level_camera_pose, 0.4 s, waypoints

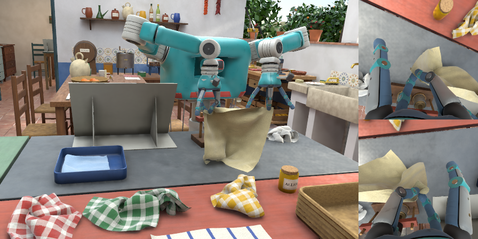R 116 253 1068, 3 100 -9, -81 8 58, 0, tips 0 -5 121, 75 0 122, 0 8 122, -75 0 122. L 341 240 1102, 3 98 -21, -17 -20 -96, 0, tips 0 -1 123, 83 0 119, 0 -9 125, -76 0 122. Base. Camera 452, 1 26 96, 100 -4 0
R529563517503600491419508558000t500500500i500500500m500500500r500500500 L585560526503598479483480404000t500500500i500500500m500500500r500500500 B500500500

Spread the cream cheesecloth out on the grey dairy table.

R531555513507599486436515576000t500525479m500464466 L588552523504596472497472404000t500471474i502500498m500543456
